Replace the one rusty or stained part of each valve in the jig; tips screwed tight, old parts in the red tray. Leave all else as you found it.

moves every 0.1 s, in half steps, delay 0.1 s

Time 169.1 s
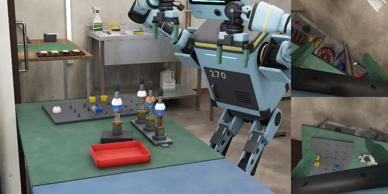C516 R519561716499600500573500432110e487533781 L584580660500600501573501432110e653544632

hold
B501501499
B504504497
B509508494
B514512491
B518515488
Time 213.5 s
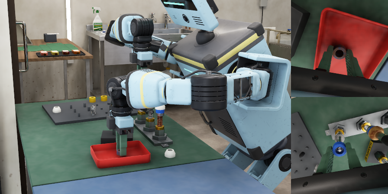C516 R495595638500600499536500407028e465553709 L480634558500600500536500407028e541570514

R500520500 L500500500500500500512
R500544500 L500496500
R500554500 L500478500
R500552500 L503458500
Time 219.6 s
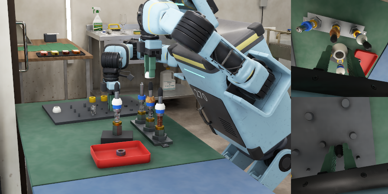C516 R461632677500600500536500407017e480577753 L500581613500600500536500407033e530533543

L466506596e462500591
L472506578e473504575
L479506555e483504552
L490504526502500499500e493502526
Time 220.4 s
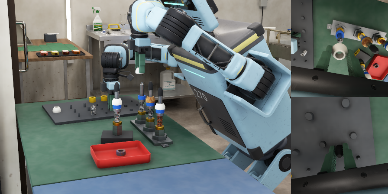C516 R461632678500600500536500407017e480577753 L491582636500600500536500407033e521533567

L506516501
L510532503
L510538503
L505536503
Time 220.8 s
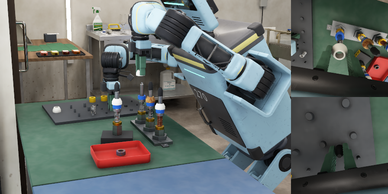C516 R461632678500600500536500407017e480577753 L492586637500600500536500407033e520534566

L501532502
L500528500
L500520500
L500514500
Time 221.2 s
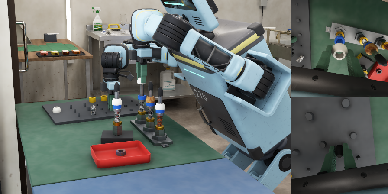C516 R461632678500600500536500407017e480577753 L492593637500600500536500407033e518537566

hold
hold
hold
L500516500
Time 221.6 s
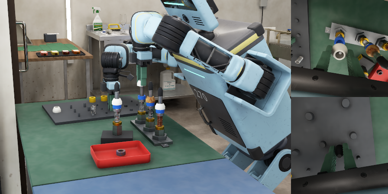C516 R461632678500600500536500407017e480577753 L492595637500600500536500407033e518538565

L500534500
L500542500e493512498
L500536500501500502500
L500528500
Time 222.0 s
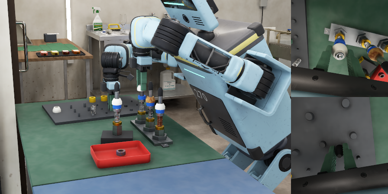C516 R461632678500600500536500407017e480577753 L492601637500600500536500407033e517540565

L500518500
L500508500
hold
hold
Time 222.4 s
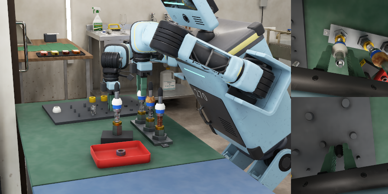C516 R461632678500600500536500407017e480577753 L492605637500600500536500407033e516542565

L500502500500500500512
hold
hold
hold
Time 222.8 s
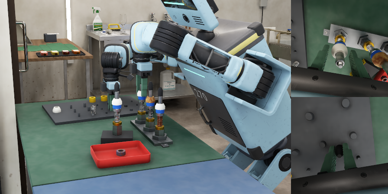C516 R461632678500600500536500407017e480577753 L492605637500600500536500407045e516542565

L500484500
L500460500
R500488500 L499436498
R500464500 L500418497e521462504
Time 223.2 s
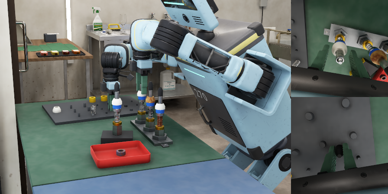C516 R461632678500600500536500407017e480577753 L492601637500600500536500407045e517541565

R505440491500494500500 L508422481
R518424478500482500500 L518440458
R530422461500470500500 L523464436
R540430448500458500500 L528480422
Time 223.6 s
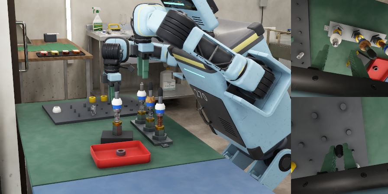C516 R462621676500600500541500409017e479573751 L494585633500600501536501407045e522534561

R548436442502450499500 L531490414e538498422
R551438439502448499500e467460439 L535492406497500500500e547500414
R551438439499448498500e472458436 L536494400e553506412
R551438439499448498500e475460433 L536494400e557512411
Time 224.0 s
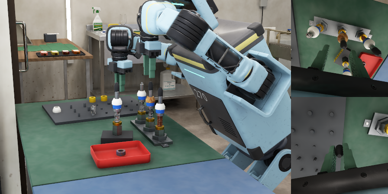C516 R472606664500600501570501429017e472566739 L501582614500600500536500407045e530533544

R551438439499448498500e477460426 L537494399e563518415
R551440439500448500500e482460422 L537494399e568522418
R551442439500448500500e485460420 L537494399e573526424
R551446439500448500500e491462418 L536492400e575528430
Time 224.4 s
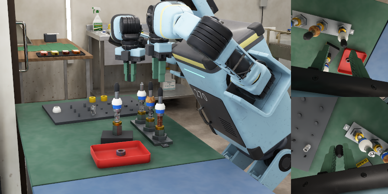C516 R484592651500600500593500462017e467557724 L510581592500600500536500407045e544537525

R543456445499454498500e496470427 L536494400e578532438
R533468458499464498500 L537494402e581534444
R521482475500478500500 L533494416e572530456
L523496436
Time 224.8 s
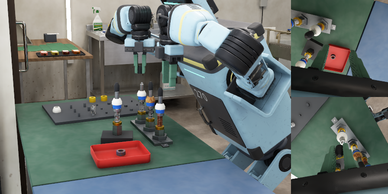C516 R494583639500600500600500495017e466550708 L518580570500600501536501407045e561544510

R500500500500498500500 L513498462
L504498486
hold
R500500500
